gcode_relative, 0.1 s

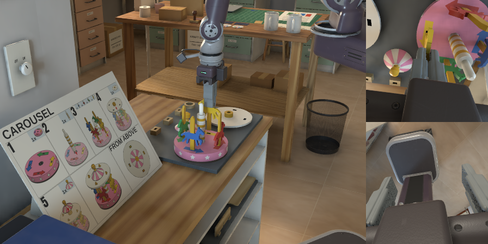R 311 -160 988, 0 0 -100, 0 -100 0, 94. L 248 465 906, 0 0 -100, -58 81 0, 5. Base. Camera -824 1118 1422, 80 -42 -42, -47 -88 -1

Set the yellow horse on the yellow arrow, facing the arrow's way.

T2 G91 G1 X0.2 Y-0.1 Z-3.5 A0.1 B0.2 C0.0 S0.0
